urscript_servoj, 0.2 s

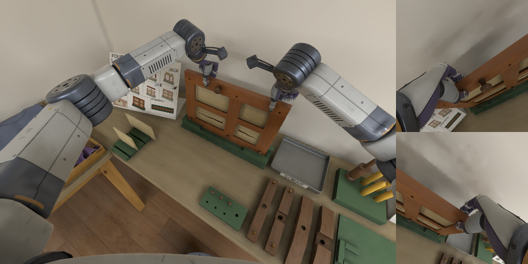R joints 65 40 -55 108 37 -107 75, 588 -222 310, 0 0 -100, 87 -49 0, 19, tips 16 33 126, 22 67 128, 3 67 128, -10 41 66, -21 39 60. L joints 82 13 -72 63 64 -66 19, 714 3 309, 0 0 -100, -87 50 0, 19, tips 13 -31 125, 21 -65 128, 2 -65 128, -10 -40 66, -22 -39 59. Torso joints 830. Base. Head 4 50. Camera 126 6 697, 64 5 -77, 7 -100 0
servoj([1.1386, 0.6948, -0.9634, 1.8793, 0.6526, -1.8683, 1.3080]) # right
rq_move(204) # right
set_thumb([0.016, 0.033, 0.126]) # right
set_index([0.022, 0.067, 0.128]) # right
set_middle([0.003, 0.067, 0.128]) # right
set_ring([-0.010, 0.041, 0.066]) # right
set_little([-0.021, 0.039, 0.060]) # right
servoj([1.4273, 0.2349, -1.2508, 1.1042, 1.1148, -1.1446, 0.3272]) # left
rq_move(206) # left
set_thumb([0.013, -0.031, 0.125]) # left
set_index([0.021, -0.065, 0.128]) # left
set_middle([0.002, -0.065, 0.128]) # left
set_ring([-0.010, -0.040, 0.066]) # left
set_little([-0.022, -0.039, 0.059]) # left
set_torso([0.830])
set_base([0.000, 0.000, 0.0000])
set_head([0.0710, 0.8744])

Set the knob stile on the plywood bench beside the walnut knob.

servoj([1.1378, 0.6945, -0.9642, 1.8770, 0.6522, -1.8669, 1.3079]) # right
rq_move(245) # right
set_thumb([0.014, 0.052, 0.120]) # right
set_index([0.021, 0.056, 0.126]) # right
set_middle([0.004, 0.054, 0.124]) # right
servoj([1.4271, 0.2334, -1.2511, 1.1014, 1.1147, -1.1445, 0.3274]) # left
rq_move(245) # left
set_thumb([0.016, -0.053, 0.119]) # left
set_index([0.021, -0.056, 0.125]) # left
set_middle([0.004, -0.054, 0.124]) # left
set_ring([-0.010, -0.040, 0.065]) # left
set_little([-0.021, -0.039, 0.059]) # left
set_base([0.000, 0.000, -0.0004])
